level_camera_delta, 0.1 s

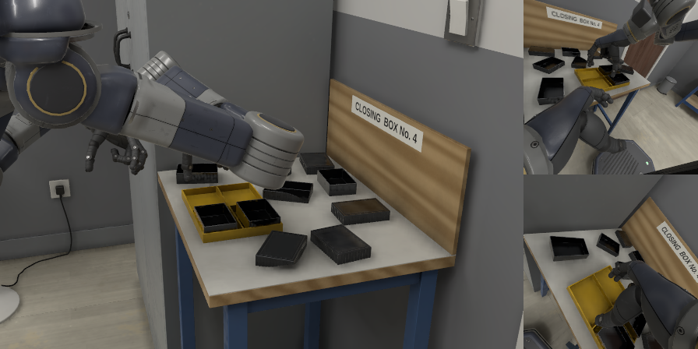R -110 428 1122, 0 100 -1, 69 1 73, 79, tips 15 0 125, 24 93 125, 6 94 126, -10 40 63, -22 39 58. L -307 433 1144, 0 62 -78, -100 0 -1, 77, tips 15 -1 124, 24 -92 125, 6 -92 125, -10 -40 66, -21 -39 60. Base. Camera 514, 0 37 93, 100 -1 0

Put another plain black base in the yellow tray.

R488499552501468500499t500500500i500500500m500500500r500500501l500500501 L500500500500500500501t500501500i500500500m500500500r500500499l500500500 B500500500
